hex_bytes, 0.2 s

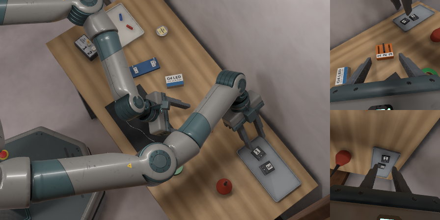R 264 1497 446, 37 84 -40, 74 0 67, 46. L 50 1520 520, 68 73 8, 12 0 -99, 90. Camera 1582, -2 94 34, 100 2 0

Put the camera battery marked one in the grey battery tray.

7A18037348008008007F98627FD69F8008008004B7
